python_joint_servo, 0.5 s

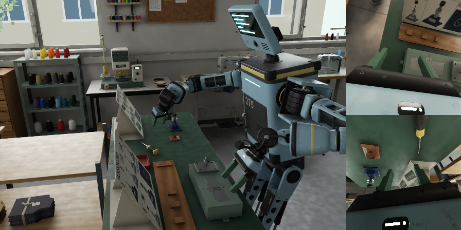R joints 83 36 -80 91 -129 104 115, 537 -286 997, 21 -44 -87, 91 42 1, 56. L joints 107 102 -110 135 55 -51 -137, 371 435 1034, 63 -1 -77, -2 -100 0, 84. Torso joints 511. Base. Camera 711 1286 1619, -15 -93 -34, -99 17 -2
right.servo_j([1.450, 0.630, -1.389, 1.587, -2.252, 1.816, 2.011])
right.gripper.move(0.056)
left.servo_j([1.874, 1.782, -1.916, 2.357, 0.955, -0.898, -2.385])
left.gripper.move(0.084)
torso.move(0.511)
base.move(0.000, 0.000, 0.000)

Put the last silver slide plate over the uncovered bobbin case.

finish()
